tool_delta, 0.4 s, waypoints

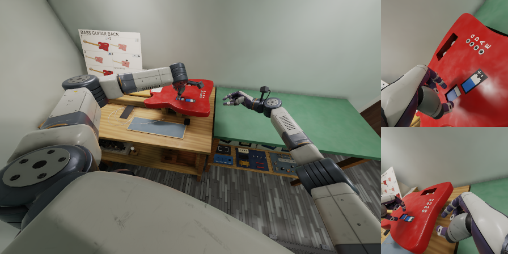R 192 472 532, -91 41 7, 8 0 100, 10, tips 15 29 125, 16 65 125, 6 44 74, -10 40 66, -21 39 59. L -63 476 586, -24 97 4, -17 0 -99, 19, tips 15 -23 124, 15 -70 125, 6 -43 72, -10 -40 63, -21 -39 57. Base. Head 26 53. Camera 1440, 0 80 60, 100 0 0

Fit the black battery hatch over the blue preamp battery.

R500500500500500500501t500500500i499500501m500500500r500500500l500500500 L497500486500500500501t500500500i500500500m500500502r500499503l500500502 B500500500 E499500
